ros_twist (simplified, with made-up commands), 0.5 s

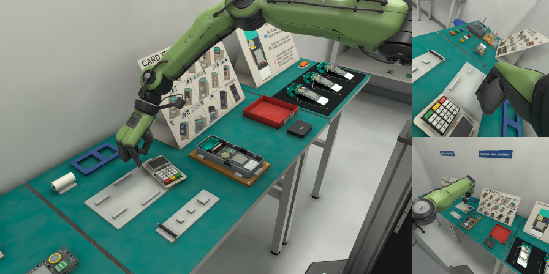R 401 -641 895, 0 0 -100, 100 2 0, 0, tips 21 44 80, 18 48 125, 6 44 75, -10 40 66. Base. Camera 804 -78 1443, -63 -52 -57, -64 77 0

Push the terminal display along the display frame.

twist: {linear: {x: -0.015, y: 0.082, z: -0.070}, angular: {x: 0.00, y: 0.00, z: 0.00}}
gripper: {position: 0.000}
thumb: {thumb_x: 0.000, thumb_y: 0.000, thumb_z: 0.000}
index: {index_x: 0.000, index_y: 0.000, index_z: 0.000}
middle: {middle_x: 0.000, middle_y: 0.000, middle_z: 0.000}
ring: {ring_x: 0.000, ring_y: 0.000, ring_z: 0.000}
cmd_vel: {linear: {x: 0.000, y: 0.000}, angular: {z: 0.000}}
